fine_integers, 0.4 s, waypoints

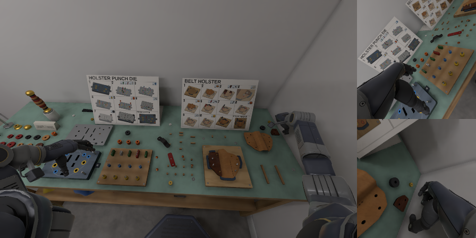R 627 -572 52, 0 -42 -91, 100 -1 0, 36, tips 15 12 112, 15 82 112, 6 43 74, -10 40 66, -21 39 60. L 326 416 153, 0 0 -100, -91 41 0, 96, tips 15 12 123, 21 -106 124, 4 -106 125, -13 -107 122, -28 -104 102. Base. Head 3 48. Camera 111 4 666, 67 3 -74, 5 -100 0
62703,-57193,5201,19902,19716,-4372,3593,1500,1167,11165,1497,8186,11243,637,4335,7444,-1006,4028,6589,-2135,3896,5961,32567,41634,15270,-17078,26352,-34,9600,1503,1200,12308,2110,-10567,12423,399,-10620,12530,-1254,-10690,12154,-2814,-10437,10222,0,0,0,519,8375

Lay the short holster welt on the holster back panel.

62904,-57233,-225,19886,19701,-4361,3573,1504,1218,11099,1500,8192,11239,636,4335,7510,-1014,4033,6588,-2099,3875,6014,32560,41670,15258,-17085,26365,-28,9600,1503,1200,12308,2110,-10567,12423,399,-10620,12530,-1254,-10690,12154,-2814,-10437,10222,-8,2,-1,541,8379
